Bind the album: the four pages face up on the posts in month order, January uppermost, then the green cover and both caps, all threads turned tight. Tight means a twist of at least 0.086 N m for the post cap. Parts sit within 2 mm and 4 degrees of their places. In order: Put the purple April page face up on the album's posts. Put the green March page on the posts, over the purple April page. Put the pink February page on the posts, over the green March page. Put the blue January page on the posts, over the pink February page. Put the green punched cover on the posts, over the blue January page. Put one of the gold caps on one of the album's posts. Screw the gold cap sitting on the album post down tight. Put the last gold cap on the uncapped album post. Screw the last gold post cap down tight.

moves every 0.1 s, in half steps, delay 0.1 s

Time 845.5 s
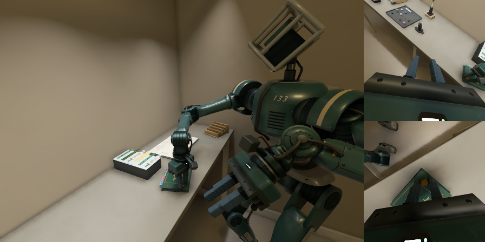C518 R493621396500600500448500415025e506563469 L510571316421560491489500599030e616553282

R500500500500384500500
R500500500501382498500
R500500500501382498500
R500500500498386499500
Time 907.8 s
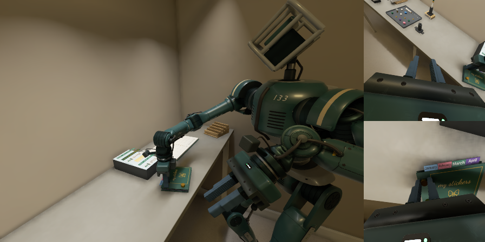C518 R476621398500600500510500599017e510574464 L510571317420560491489500599030e616552282

R501506498500534500500
R501506498500530500500
R501506498500520500500
hold
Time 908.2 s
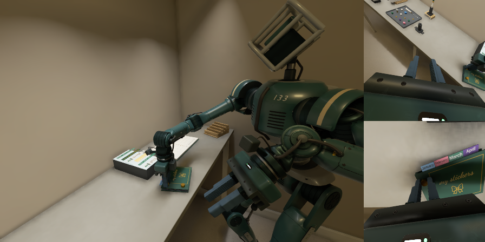C518 R476621398500600500532500595017e511575463 L510571317420560491489500599030e616552282

R500506500500504500500
hold
R500506500500502500513
R500504500
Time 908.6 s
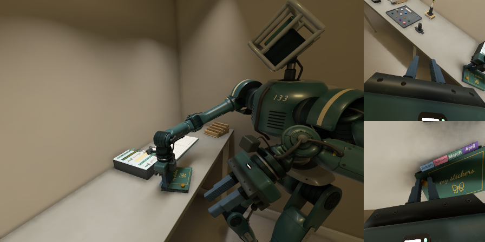C518 R476621398500600500534500594018e511575463 L510571317420560491489500599030e616552282

R500496500
R500478500
R500458500500500500520
R502440501499500502500
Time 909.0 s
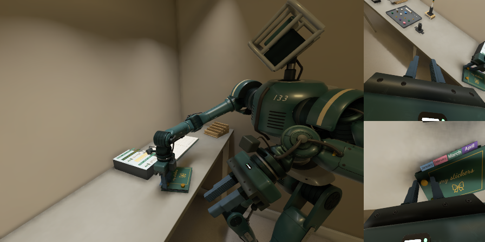C518 R476619398500600500534500594034e510574464 L510571316421560491489500599030e616552282

R505426504495500506500
R512428510487500516500e488474544
R525438517481500526500e493482572
R534444522475500534500e506502585
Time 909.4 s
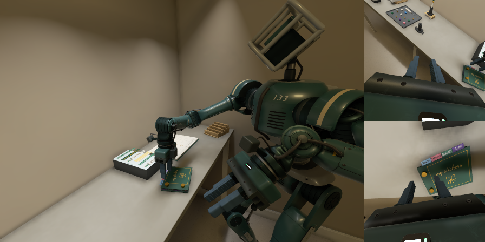C518 R477604399491599494534509594050e508569473 L510571316420560491489500599030e616553282

R538444526470500540500
R538448526470500540500
R535456520475500537500
R526466513481500526500
